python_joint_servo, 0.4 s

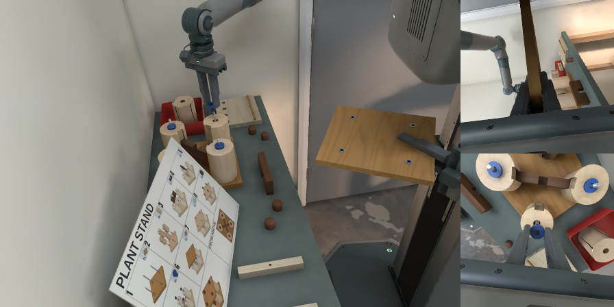R joints 63 49 -76 104 71 -87 1, 572 -291 207, 0 0 -100, 80 -60 0, 28. L joints 8 41 -125 122 -108 -61 8, 78 -5 214, 55 -84 0, 0 0 -100, 15. Torso joints 912. Base. Camera 434 669 768, 8 -77 -63, -99 -1 -12
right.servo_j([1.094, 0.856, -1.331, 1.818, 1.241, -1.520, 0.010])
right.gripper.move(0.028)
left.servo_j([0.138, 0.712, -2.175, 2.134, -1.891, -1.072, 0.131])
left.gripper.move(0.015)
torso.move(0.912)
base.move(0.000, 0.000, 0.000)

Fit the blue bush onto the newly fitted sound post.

right.servo_j([1.068, 0.851, -1.340, 1.800, 1.217, -1.492, 0.001])
right.gripper.move(0.000)
left.servo_j([0.140, 0.709, -2.176, 2.127, -1.905, -1.076, 0.135])
left.gripper.move(0.000)
